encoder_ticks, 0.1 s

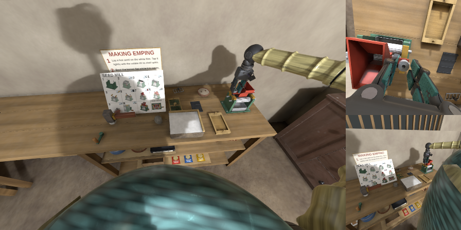R joints 106 47 69 88 101 83 -148, 833 -320 181, 0 -1 -100, -10 100 -1, 32. Torso joints 630. Camera 127 10 674, 63 10 -77, 15 -99 0
3258,2588,2838,3049,3198,2988,366,32,630

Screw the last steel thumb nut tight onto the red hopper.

3258,2588,2837,3050,3198,2988,361,32,630
